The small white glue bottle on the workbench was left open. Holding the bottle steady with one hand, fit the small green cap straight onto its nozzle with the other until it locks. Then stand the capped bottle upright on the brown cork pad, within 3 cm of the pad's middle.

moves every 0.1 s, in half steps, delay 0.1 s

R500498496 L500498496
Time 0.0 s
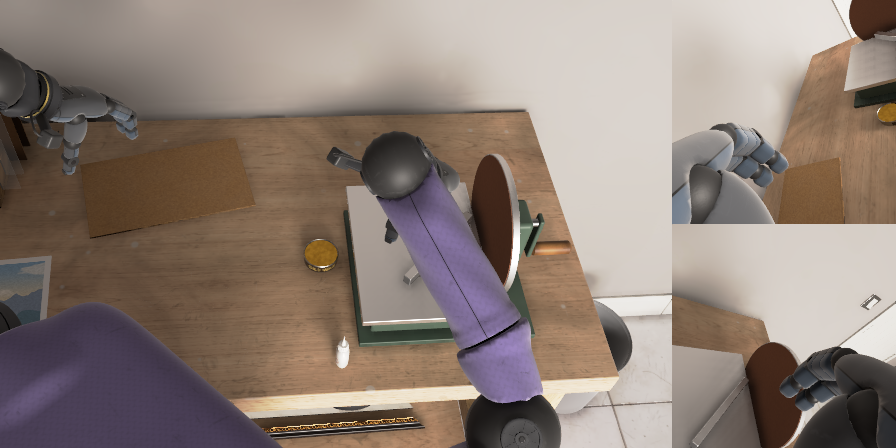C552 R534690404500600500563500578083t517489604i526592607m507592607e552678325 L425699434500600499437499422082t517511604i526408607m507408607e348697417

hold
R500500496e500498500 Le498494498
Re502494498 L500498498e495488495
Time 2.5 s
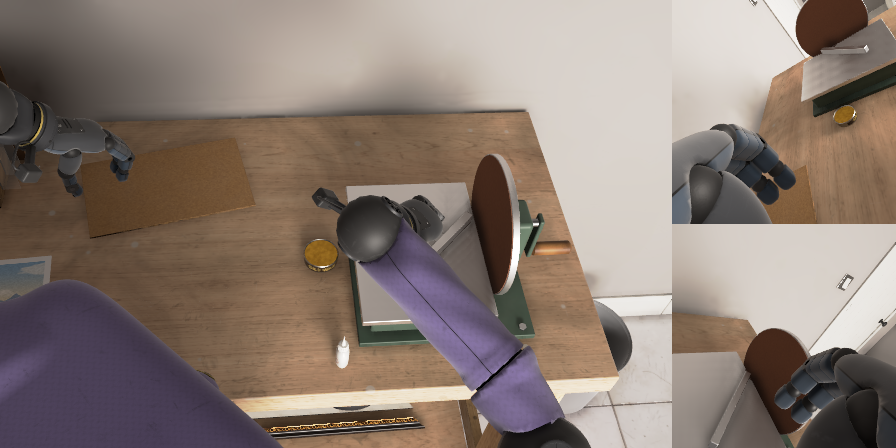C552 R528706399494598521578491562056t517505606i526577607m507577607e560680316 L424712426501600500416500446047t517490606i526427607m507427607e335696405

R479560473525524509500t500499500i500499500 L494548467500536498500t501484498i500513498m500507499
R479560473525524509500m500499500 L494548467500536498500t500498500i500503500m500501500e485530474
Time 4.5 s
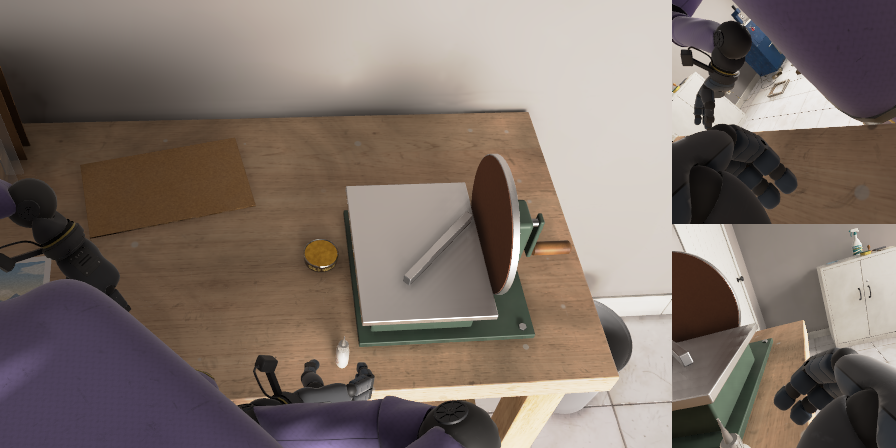C552 R513763383512557581599500485056t517505606i526576607m507576607e545707334 L421760404505600497416505553039t517487605i526432606m507432606e333700402

L500496496
hold
hold
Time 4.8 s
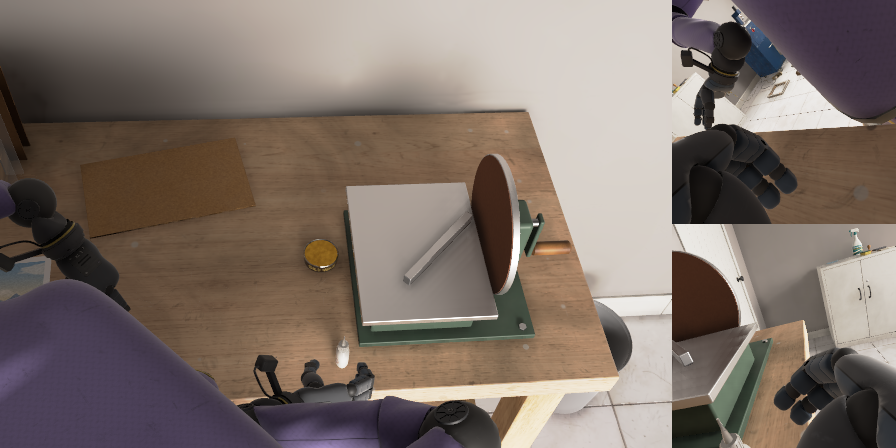C552 R513763383512557581599500485056t517505606i526576607m507576607e545707333 L421759404505600497416506553039t517487605i526432606m507432606e333700402

R500496496
hold
R500496496
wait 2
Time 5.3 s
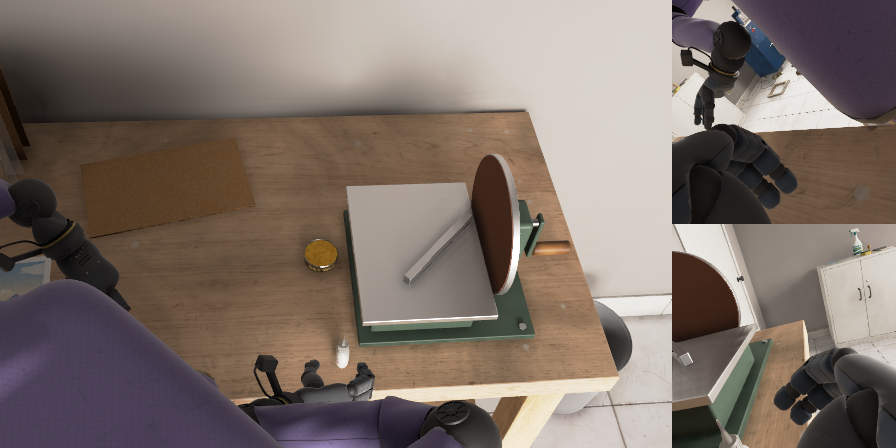C552 R513762382512557581599500485056t517505606i526576607m507576607e546707333 L421759404505600497416505553039t517487605i526432606m507432606e333700402

R503506508t500503500i500497500m500497500 L500510498t500497500i500503500m500503500
R506514521t500505500i500495500m500495500 L500522498t500495500i500505500m500505500
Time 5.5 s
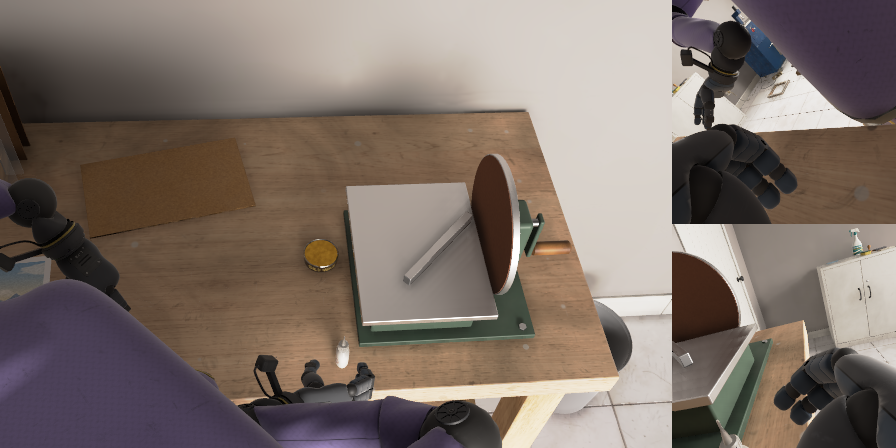C552 R513763383512557581599500485055t517505606i526576607m507576607e545707333 L421760404505600497416506553039t517487605i526433606m507433606e333700402

R507522529i500495500m500495500 L500528498
R506524533t500505500i500495500m500495500 L502528498t499500500i500501500m500500501
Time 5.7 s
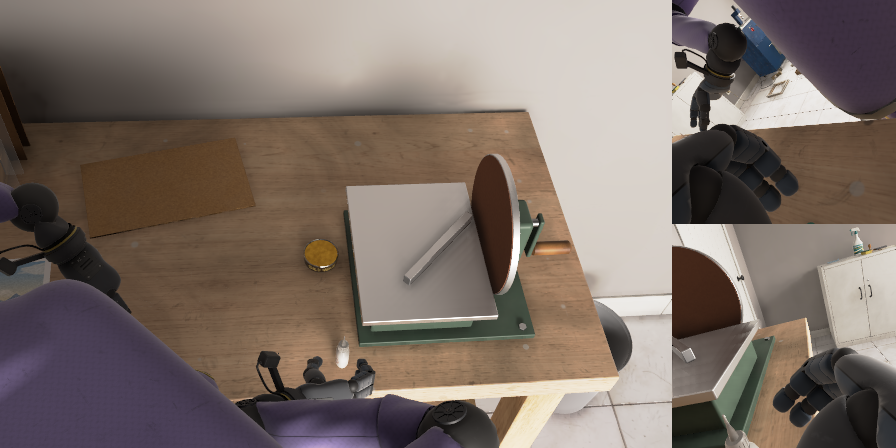C552 R514765387512557581599500485048t517508606i526572607m507572607e544708334 L421764404505600497416505553032t517484605i526436606m507436606e334700403

R506522531t500504500i500495500m500495500 L502528496t500496500i500502500m500501500
R505518525t500501500i500499500m500499500 L500526496t500498500m500501500
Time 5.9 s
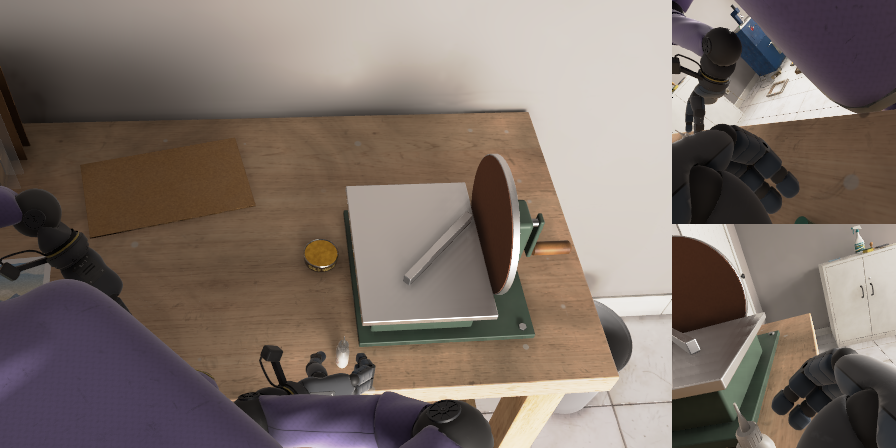C552 R514768390512557581599500485044t517510606i526570607m507570607e544709334 L421766404505600497416505553032t517484605i526436607m507436607e334699404

R504514521498498500500t500505499i500496499m500498499 L500524496t500496500i500503500m500502500
R502512516t500501500i500498500m500499500 L500518496500502500500t500501500i500501500m500501500
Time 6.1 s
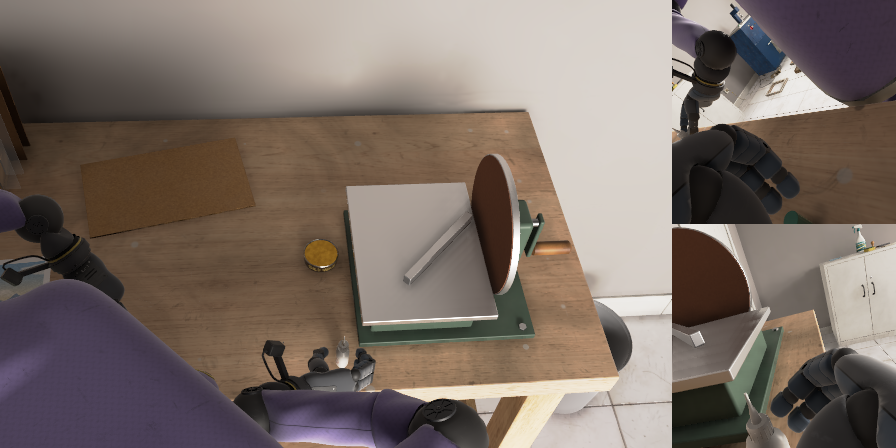C552 R515770393512557581599500486041t517512605i526568607m507568607e542710335 L421770404505600497416505553028t517481605i526438606m507438606e336699406

R503506508500500500500t500506499i500494499m500497499 L500508496t500500501
Rt500500501i500500501m500500501 Lt500501500
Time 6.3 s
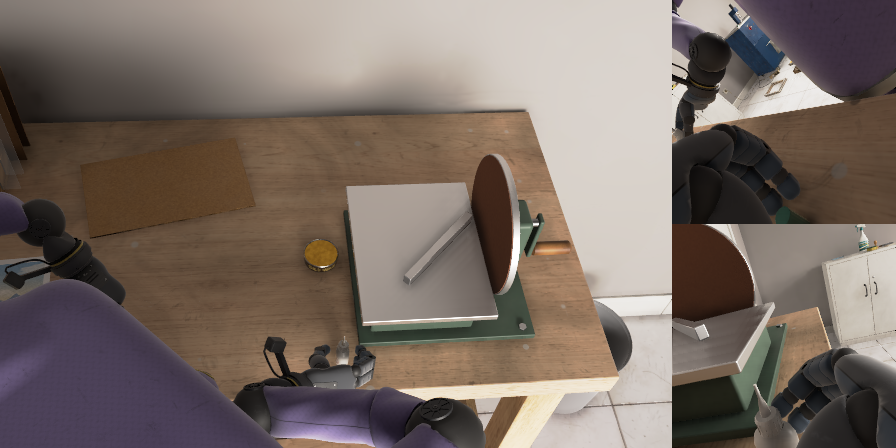C552 R515771395512558581599500486037t517514605i526566606m507566606e542711336 L421771404504600497416505554028t517482606i526438606m507438606e337699407

R500496498t500499500i500501500m500501500
Rt500504500i500495500m500495500 L500498498t500494500i500505500m500505500
Ri500495500m500495500 Lt500495500
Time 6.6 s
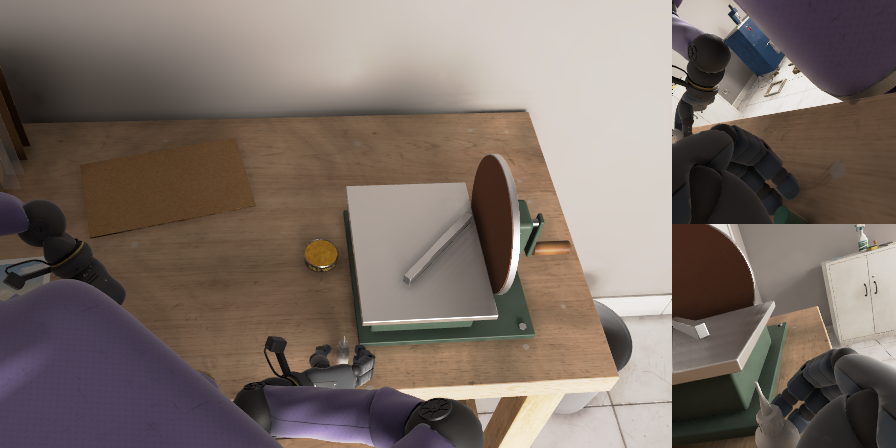C552 R515771395512558581599500486037t517514606i526567607m507567607e542711336 L421771404504600497416505554028t517482606i526438606m507438606e337699407

Ri500495500m500495500 Lt500495500i500505500m500505500
Rt500504500i500495500m500495500 Lt500495500i500505500m500505500
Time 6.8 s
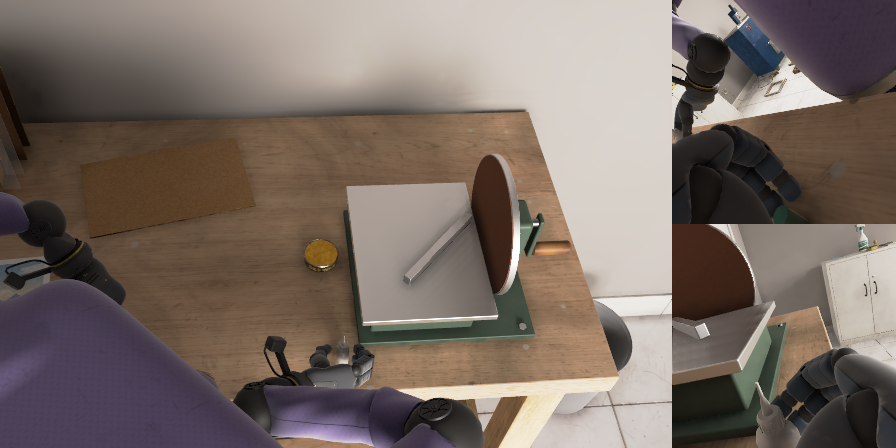C552 R515771395512558581599500486030t517517605i526563606m507563606e542711336 L421772404505600497416505554021t517478606i526442606m507442606e337699407

Ri500495500m500495500 Li500505500m500505500
Rt500503500i500495500m500495500 Lt500496500i500505500m500505500
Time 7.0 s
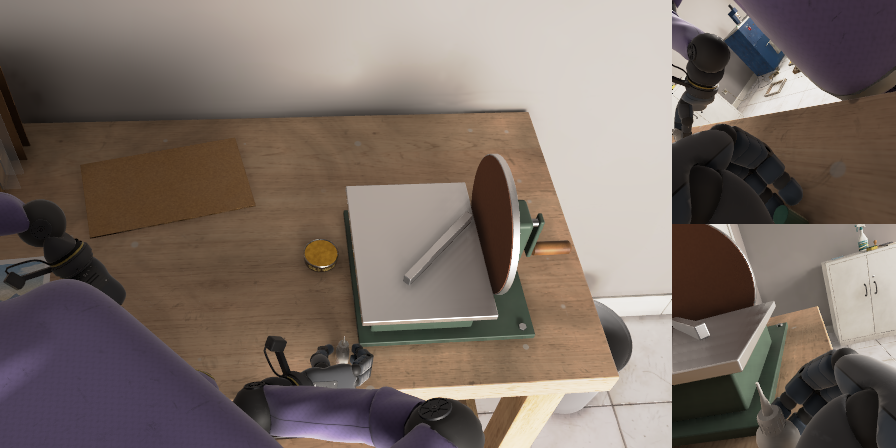C552 R515771395512558581599500486026t517519605i526561607m507561607e542711336 L421772404505600497416505554016t517476606i526444606m507444606e337699407

Rt500503500i500495500m500495500 Lt500495500i500505500m500505500
Rt500504500i500495500m500495500 Lt500495500i500505500m500505500
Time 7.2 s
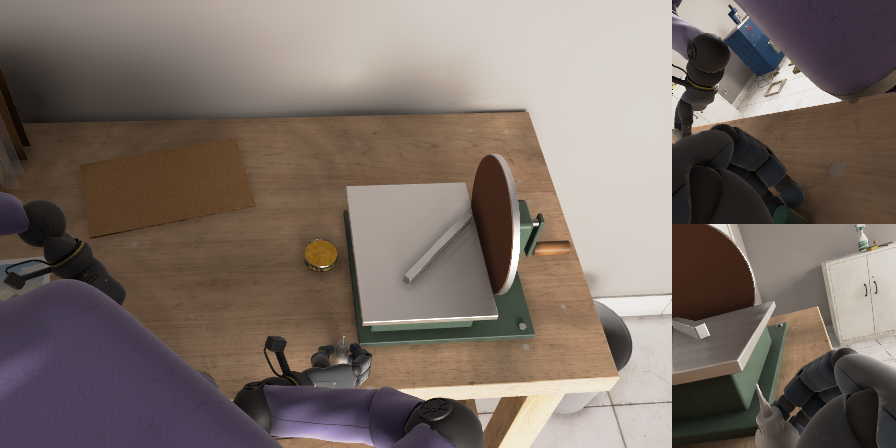C552 R515771395512557581599500486021t517521605i526557607m507557607e542711336 L421772404505600497416505554010t517474606i526447606m507447606e337699407

Rt500499500i500495500m500500499 Lt500497500i500505500m500505500
Ri500494500m500501500 Li500501500m500501500
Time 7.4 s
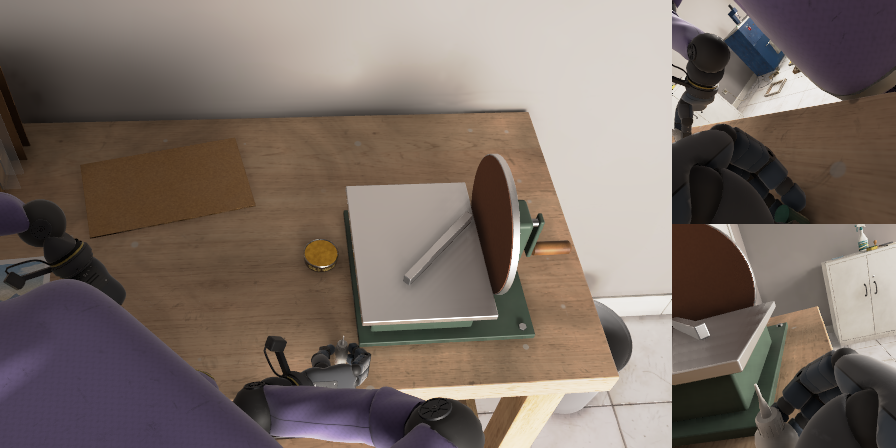C552 R515771395512557581599500486018t517521606i526555607m507555607e542711336 L421772404505600497416505554006t517472606i526450607m507450607e337699407

Lt500493498i500503498m500501499
Lt501488496i500506497m500503498
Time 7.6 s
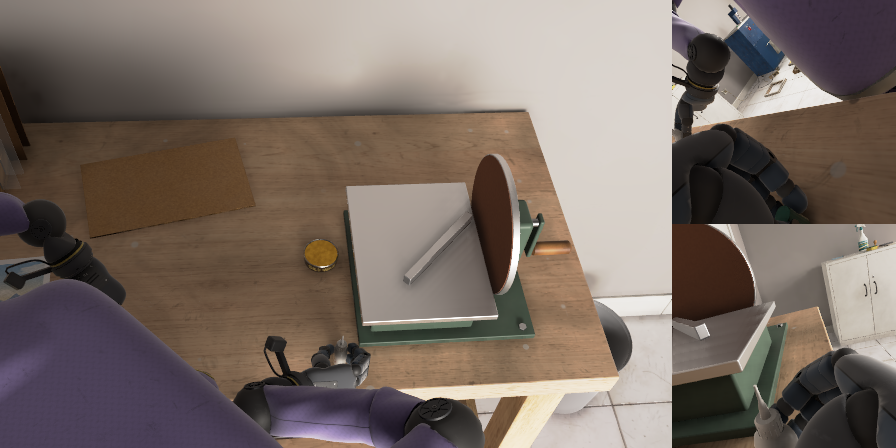C552 R515771395512557581599500486019t517520606i526554607m507554607e542711336 L421772404505600497416505554005t517472606i526451607m507451607e337699407

Ri500494500 Lt501486495i500508496m500505498
hold
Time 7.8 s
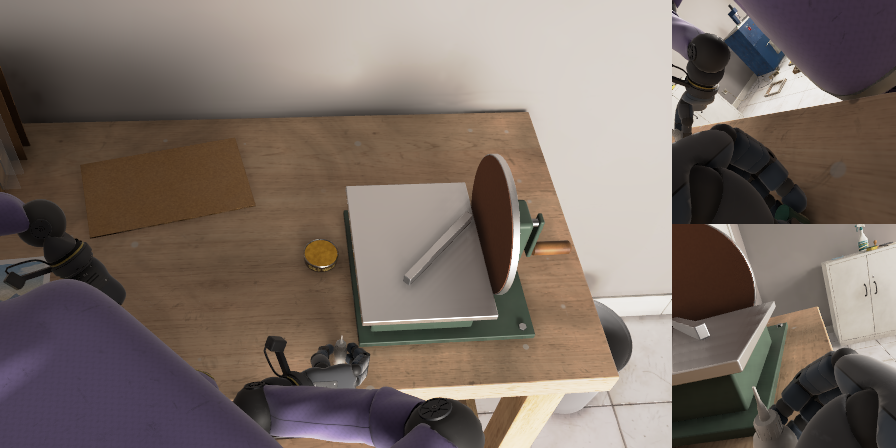C552 R515771395512557581599500486019t517519606i526553607m507554607e542711336 L421772404505600497416505554003t517470606i526451607m507451607e337699407

Lt500490497
Ri500496499 Lt500492497i500507497m500504498
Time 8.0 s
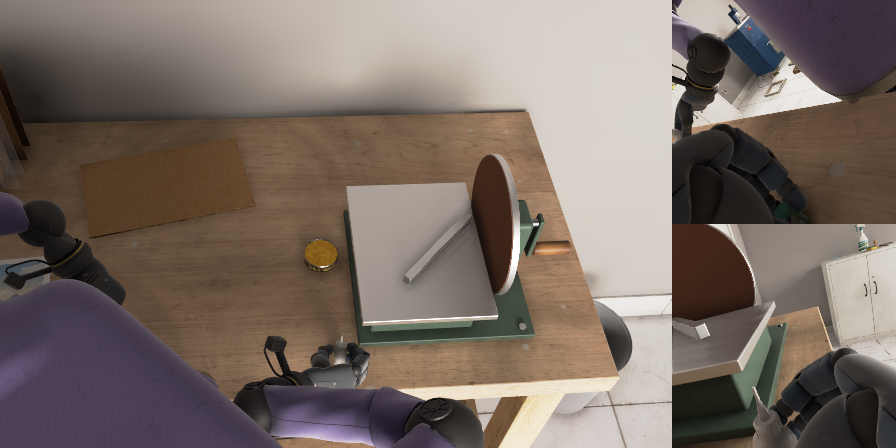C552 R515771395512557581599500486019t517519606i526553607m507553607e542711336 L421772404505600497416505554003t517469605i526451607m507451607e337699407

Rt500507499i500495498m500497499
Rt500512498i500492497m500495498
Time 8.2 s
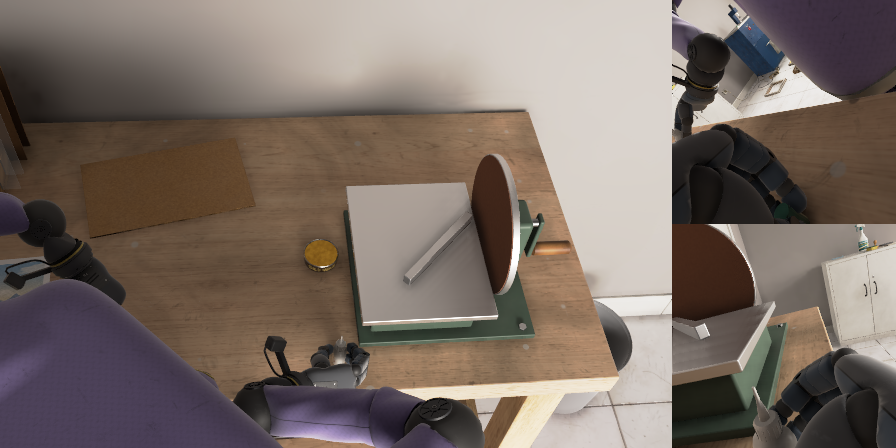C552 R515771395512557581599500486019t517519606i526553607m507553607e542711336 L421772404505600497416505554003t517470605i526451607m507451607e337699407

Rt500515497i500490496m500494498
hold
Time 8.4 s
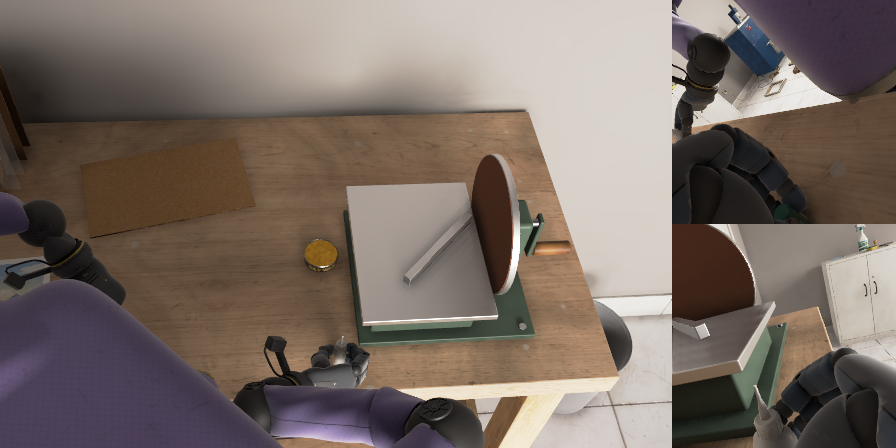C552 R515771395512558581599500486016t517520606i526552607m507552607e542711336 L421772404505600497416505554003t517470605i526451606m507451606e337699407

hold
hold
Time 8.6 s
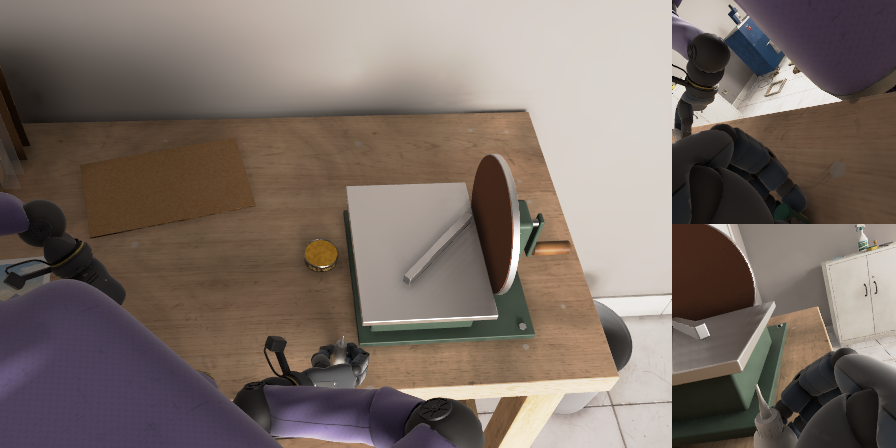C552 R515771395512558581599500486015t518521606i526552607m507552607e542711336 L421772404505600497416505554003t517470605i526451606m507451606e337699407

hold
L500494496
hold
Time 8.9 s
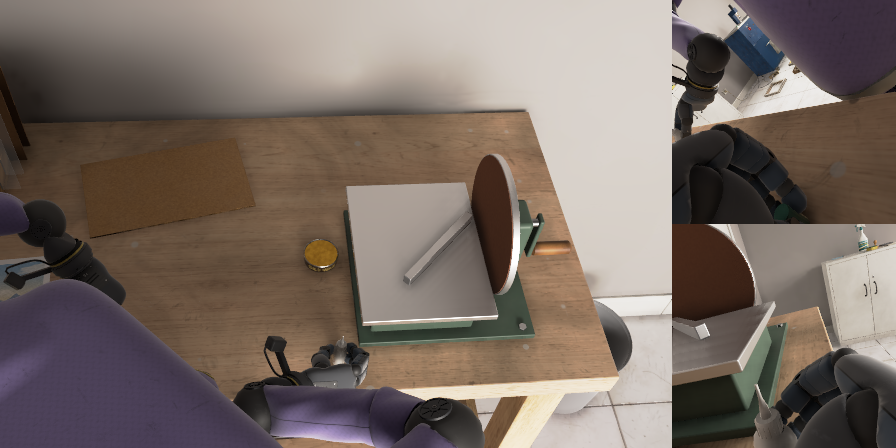C552 R515771395512558581599500486015t518521606i526552607m507552607e542711336 L421772404505600497416505554003t517470605i526451606m507451606e337699407

hold
hold
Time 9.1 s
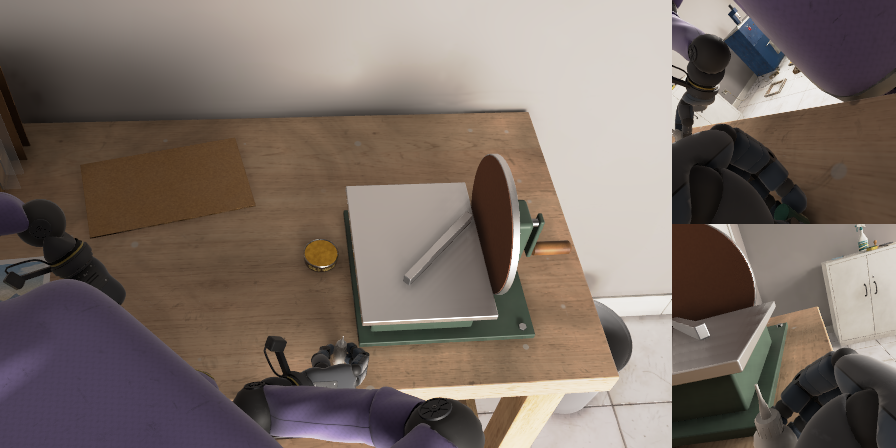C552 R515771395512558581599500486015t518521606i526552607m507552607e542711336 L421771404505600497416505554003t517470605i526451606m507451606e336699407

L504478497
L511456495500502500500
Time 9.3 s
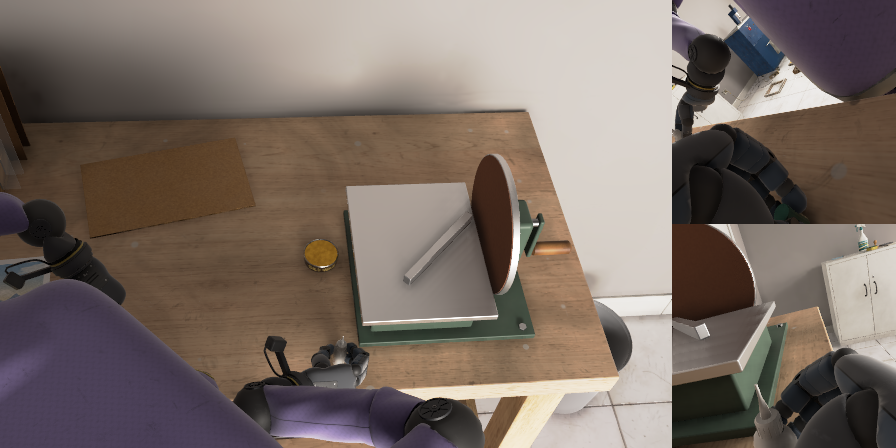C552 R515771395512558581599500486015t518521606i526552607m507552607e542711336 L421770404505600497416505554003t517470605i526451606m507451606e336699406

L519434494500506500500
L529418493500508500500
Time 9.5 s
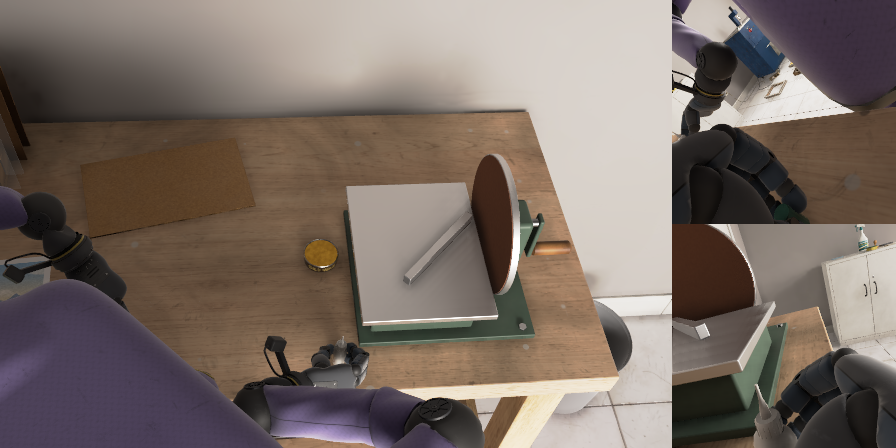C552 R515771395512557581599500486015t518521606i526552607m507552607e542711336 L423763403505600497417506556003t517470605i526451606m507451606e336698406

L549418492500508500500
L570430490500510500500
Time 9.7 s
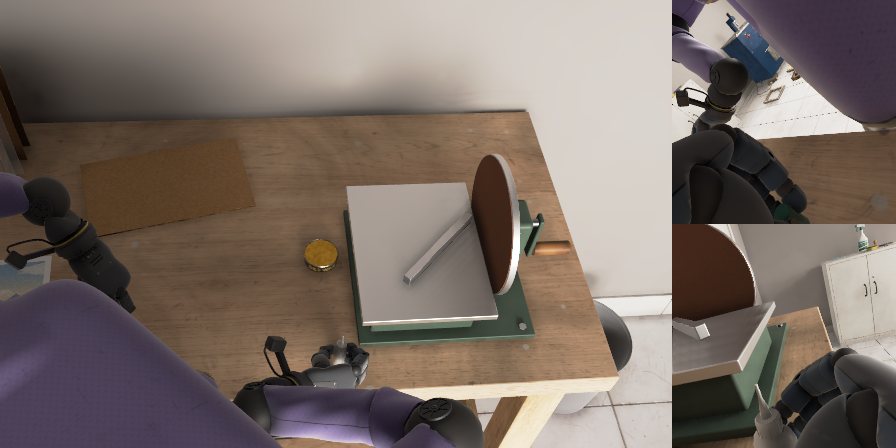C552 R515771395512557581599500486015t518521606i526552607m507552607e542711336 L428754403505600497419506558003t517470605i526451606m507451606e339697410

L588452489500510500500
L598472488500510500500
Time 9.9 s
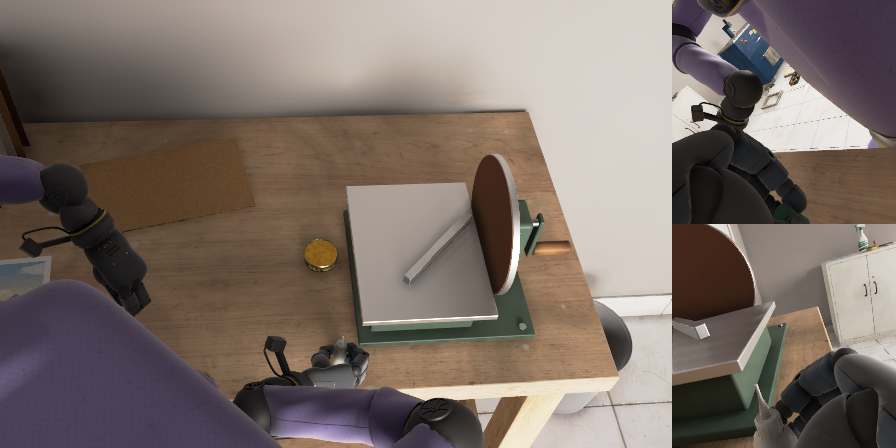C552 R515771395512558581599500486015t518521606i526552607m507552607e542711336 L437749402504600497421505561003t517470605i526451606m507451606e348693418

L600488486500508500500
L603496484500508500500t500490497i500507497
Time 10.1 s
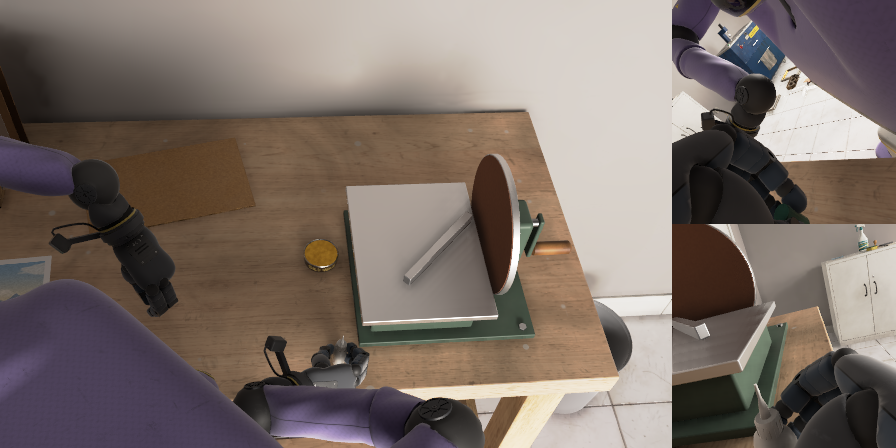C552 R515771395512558581599500486015t518521606i526552607m507552607e542711336 L445748402504600497423505563003t517470605i526451606m507451606e354690422

L602498486500508498500t500489497i500508497m500505499
L604498487500508498500t501488496i500509496m500505498
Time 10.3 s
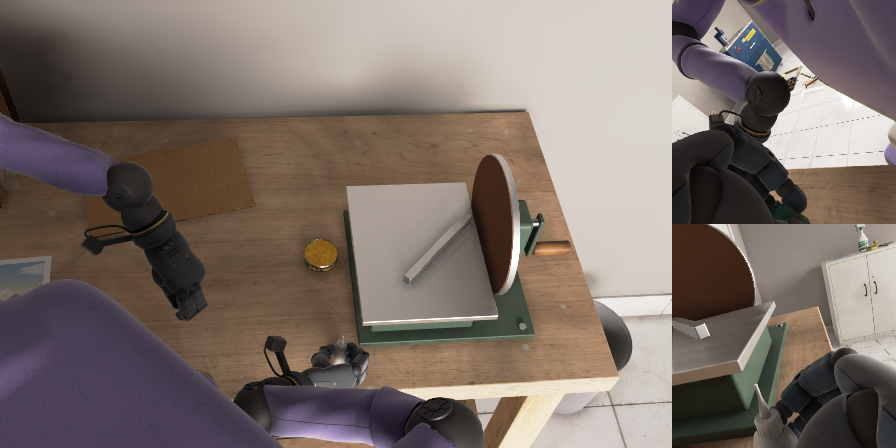C552 R515771395512558581599500486015t518521606i526552607m507552607e542711336 L459748400503600496425505566003t517470605i526451606m507451606e373687431

L602500486500508498500e620490523
L603500484500508500500t501487496
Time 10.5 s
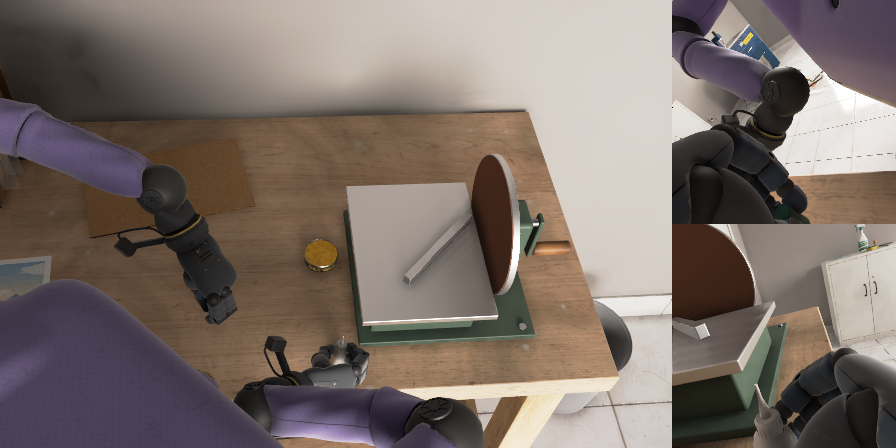C552 R515771395512558581599500486015t518521606i526552607m507552607e542711336 L470748399503600496427505568003t517470605i526452606m507452606e386686433

L602498486500508498500
L602498486500508498500
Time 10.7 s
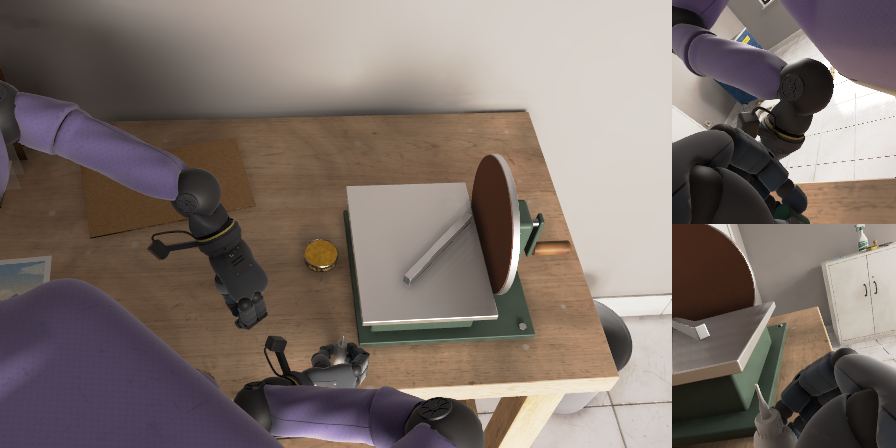C552 R515771395512557581599500486015t518521606i526552607m507552607e541710336 L479748398503600496429505570003t517470605i526452606m507452606e392685434

L602498486500506500500e604512490
L602500486500506500500e605512483
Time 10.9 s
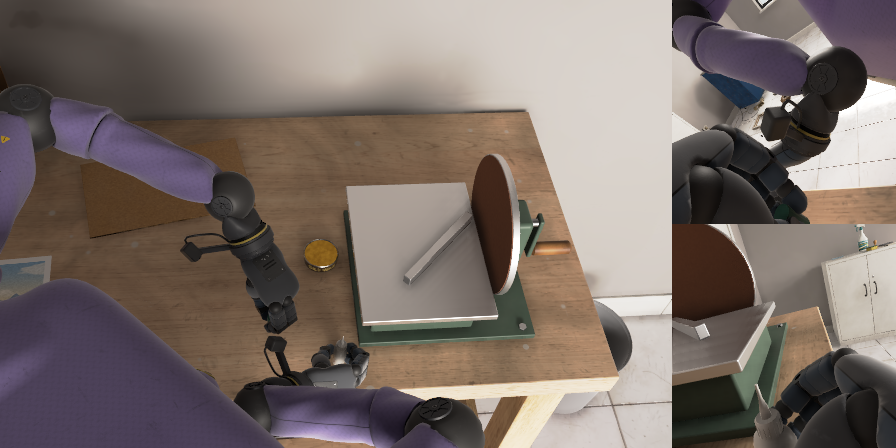C552 R515771395512557581599500486015t518521606i526552607m507552607e541710336 L490748397503600496431505572003t517470606i526452606m507452606e403687434

L596502488500508498500e595518477
L588502489500506498500
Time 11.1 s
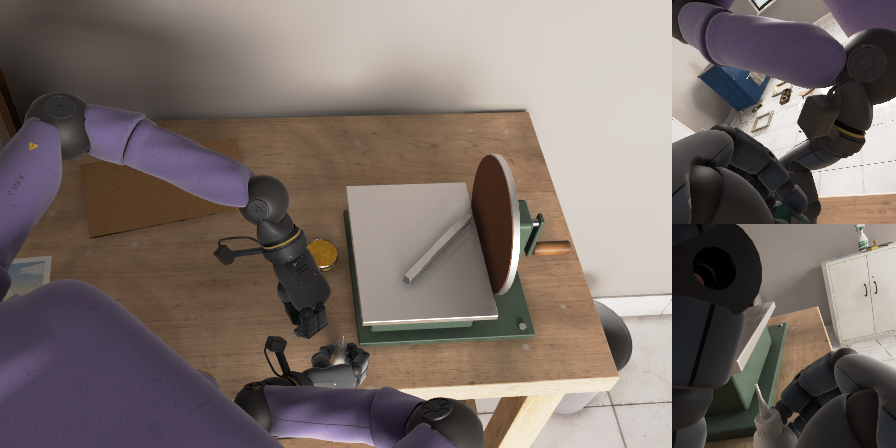C552 R515771395512557581599500486015t518521606i526552607m507552607e542711336 L501749396503600496433505574003t517470606i526452606m507452606e415688432

L566504490
L543504493
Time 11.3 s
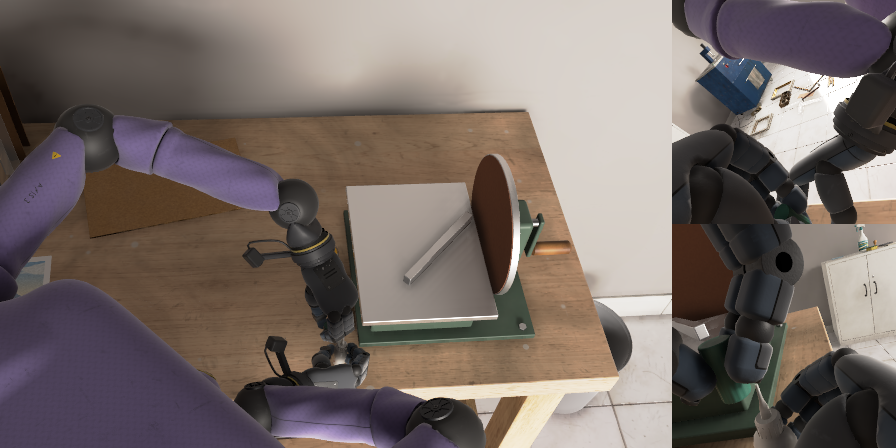C552 R515771395512557581599500486015t518521606i526552607m507552607e542711336 L511749395503600495434505575003t517470606i526452606m507452606e427691428

L521502496502500498500
Lt500491498i500506498m500503499
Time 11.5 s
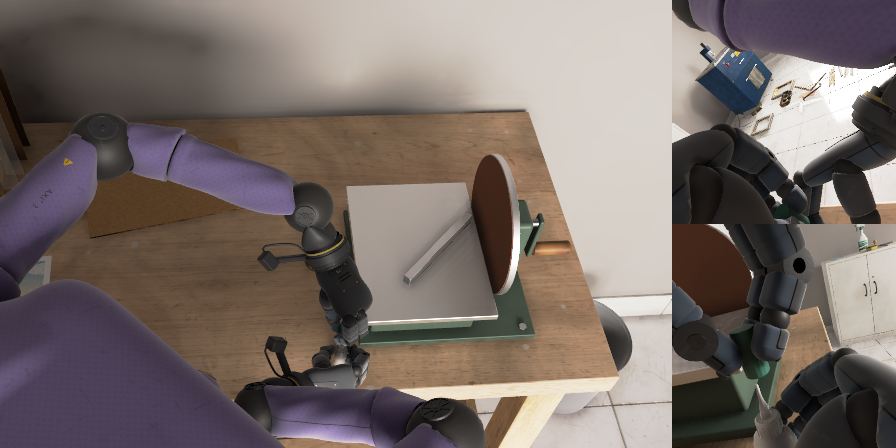C552 R515771395512557581599500486015t518521606i526552607m507552607e542711336 L514750395503600496434505575003t517470606i526452606m507452606e429692427

hold
Lt500491497
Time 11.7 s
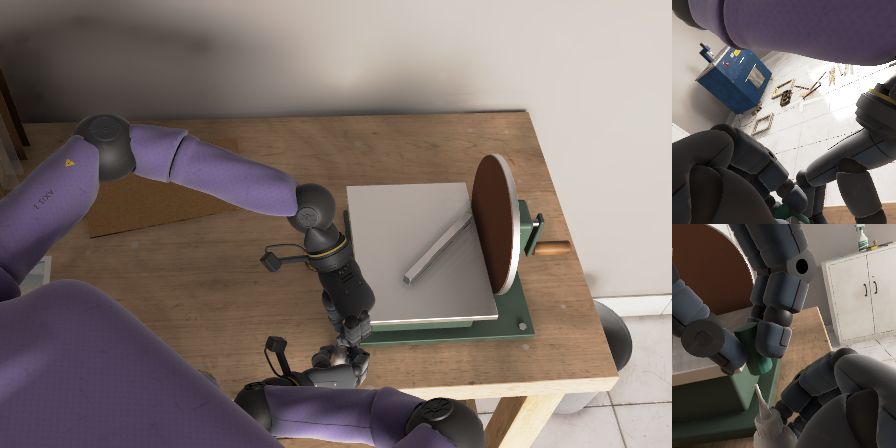C552 R515771395512557581599500486015t518521606i526552607m507552607e542711336 L514750395503600496435505575003t517470606i526451607m507451607e430692427

L498498498i500506497
hold
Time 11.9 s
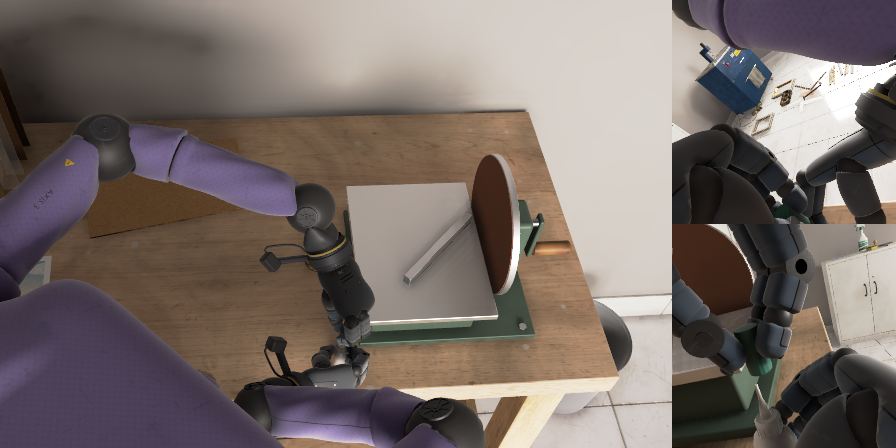C552 R515771395512557581599500486015t518521606i526552607m507552607e542711336 L514750395503600496435505575003t517470606i526451607m507451607e430692427

hold
L498498498
hold
Rt499514496
L498498498
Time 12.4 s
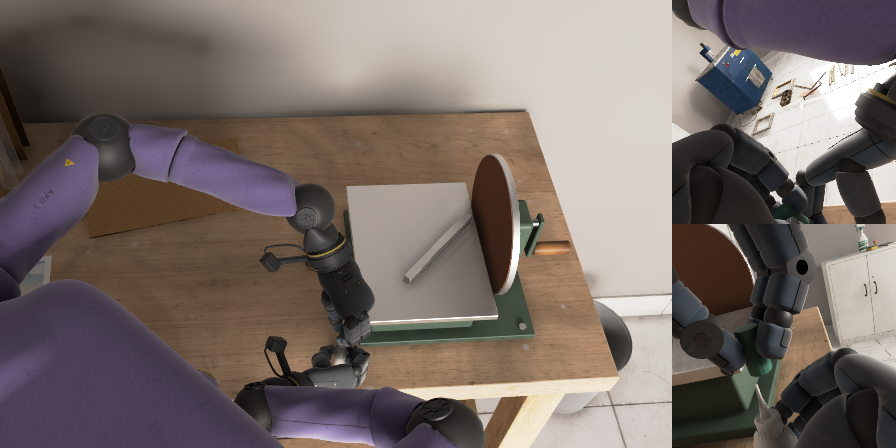C552 R515771395512557581599500486015t518521606i526552607m507552607e542711336 L514750395503600496434505575003t517470606i526451607m507451607e430692427

hold
L498500500t501487496i500509496m500505498
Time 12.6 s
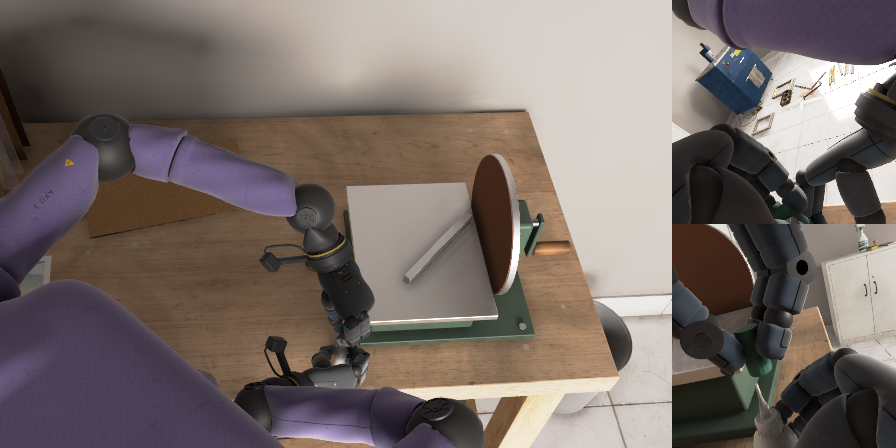C552 R515771395512557581599500486015t518521606i526552607m507552607e542711336 L514750395503600496434505575003t517470606i526451607m507451607e430692427

L500504502t501486495i500509495
L502506504
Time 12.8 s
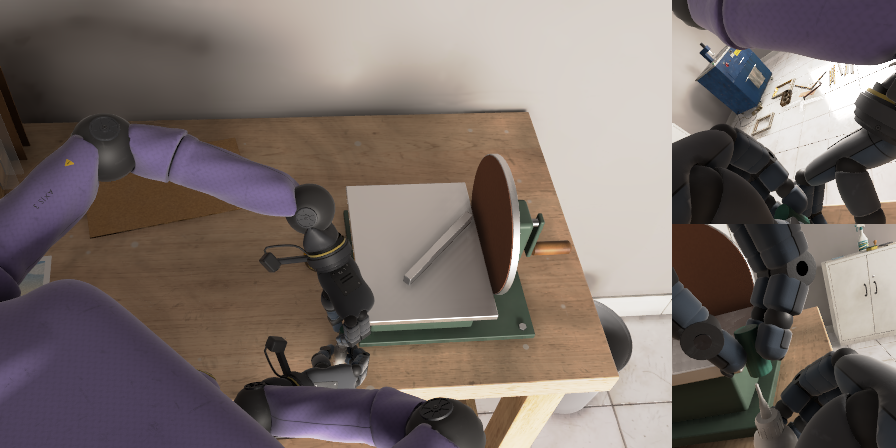C552 R515771395512557581599500486015t518521605i526552607m507552607e542711336 L514750395503600496434505575003t517470606i526452607m507451607e430692427

L502506504
L500506504m500505498
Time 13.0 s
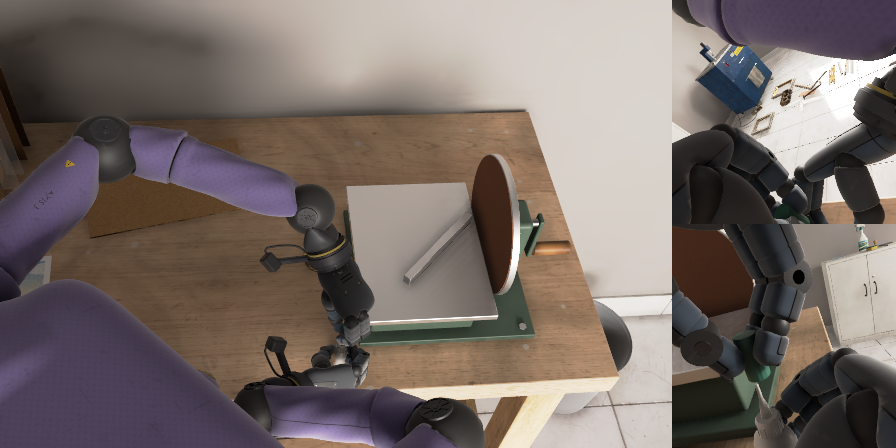C552 R515771395512557581599500486015t518521605i526552607m507552607e542711336 L514751396503600496435505575002t517470605i526452606m507452606e430693427

L500508502
L500508502
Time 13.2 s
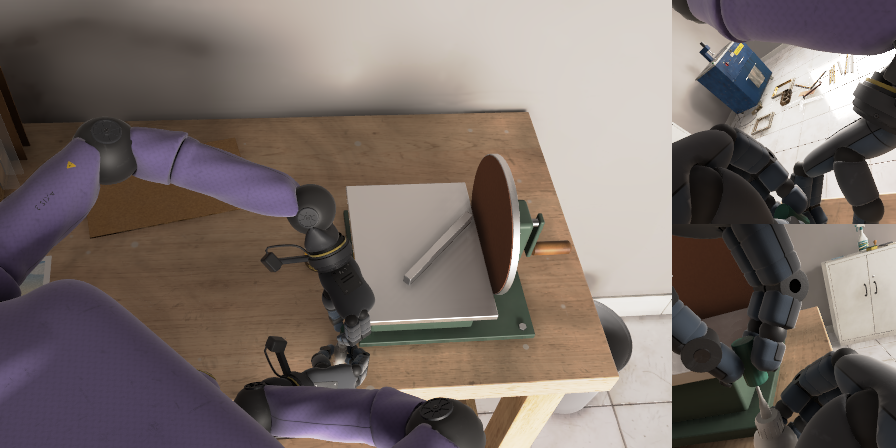C552 R515771395512557581599500486015t518521605i526552607m507552607e542711336 L514752397503600496434505575002t517470605i526452606m507452606e430694427

L498508500
L498508498
